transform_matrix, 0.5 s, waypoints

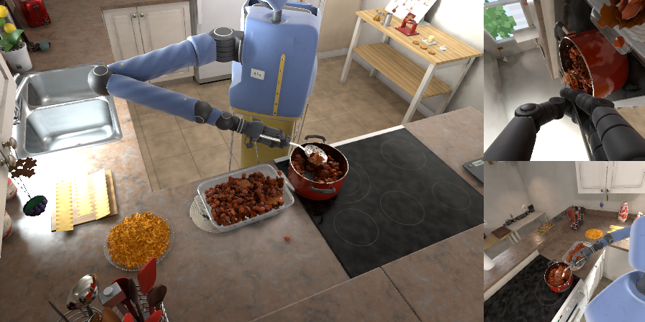R 479 128 192, -8 96 -26, -37 -27 -89, 0, tips 0 3 173, 15 1 177, -15 4 177. Base. Camera 1519 130 1093, -69 -12 -71, -21 98 4
matrix: 0.925 -0.371 -0.084 0.479 -0.020 -0.269 0.963 0.128 -0.380 -0.889 -0.256 0.192; gripper: 0.000; thumb: 0.000 0.003 0.173; index: 0.015 0.001 0.177; middle: -0.015 0.004 0.177
base: 0.000 0.000 0.000

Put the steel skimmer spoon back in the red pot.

matrix: 0.926 -0.367 -0.085 0.479 -0.012 -0.254 0.967 0.127 -0.377 -0.895 -0.240 0.138; thumb: 0.000 0.019 0.163; index: 0.015 -0.016 0.168; middle: -0.015 -0.013 0.168
base: 0.000 0.000 0.001
